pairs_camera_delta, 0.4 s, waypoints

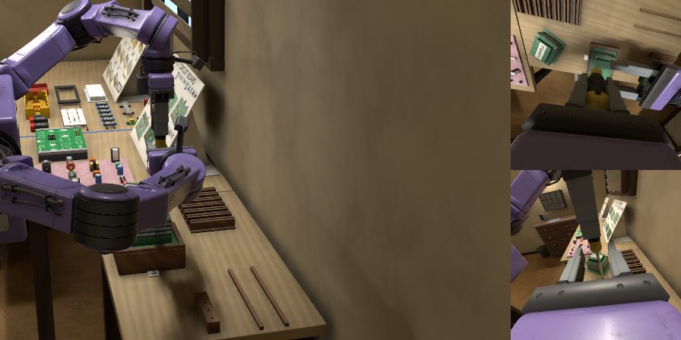R -194 -45 1735, -28 -29 92, 96 -9 26, 44. L -204 -92 1753, -2 94 35, 28 34 -90, 31. Base. Camera 1591, 2 -94 -35

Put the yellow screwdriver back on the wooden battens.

R: position x=-9 y=-10 z=+30 rotation rx=+0.0 ry=+0.1 rz=+0.1 | L: position x=+0 y=+0 z=+1 rotation rx=-0.1 ry=+0.0 rz=+0.0 grip=-31 | base forward=+0 left=+0 turn_left=+0.0
